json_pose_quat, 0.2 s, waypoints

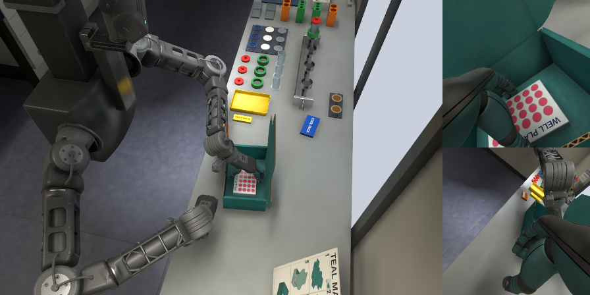R 399 -212 125, 0 -1 -100, -1 100 -1, 42, tips 15 19 124, 21 75 126, 4 76 125, -13 76 122. L 502 16 26, 1 -1 -100, -99 -11 -1, 94, tips 15 8 124, 24 -101 125, 6 -102 125, -10 -40 66. Base. Camera 577 -661 1178, -14 57 -81, 98 21 -2
{"right": {"position": [0.399, -0.212, 0.125], "rotation": [0.001, 0.005, -1.000, 0.004], "gripper": 0.042, "thumb": [0.015, 0.019, 0.124], "index": [0.021, 0.075, 0.126], "middle": [0.004, 0.076, 0.125], "ring": [-0.013, 0.076, 0.122]}, "left": {"position": [0.502, 0.016, 0.026], "rotation": [0.000, -0.746, 0.666, -0.004], "gripper": 0.094, "thumb": [0.015, 0.008, 0.124], "index": [0.024, -0.101, 0.125], "middle": [0.006, -0.102, 0.125], "ring": [-0.010, -0.040, 0.066]}, "base": [0.000, 0.000, 0.000]}

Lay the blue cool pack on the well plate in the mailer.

{"right": {"thumb": [0.015, 0.018, 0.125], "index": [0.021, 0.075, 0.125], "ring": [-0.013, 0.077, 0.122]}, "left": {"position": [0.501, 0.016, 0.070], "rotation": [0.000, -0.746, 0.666, -0.005], "index": [0.024, -0.102, 0.125], "middle": [0.006, -0.102, 0.126], "ring": [-0.010, -0.041, 0.065]}}
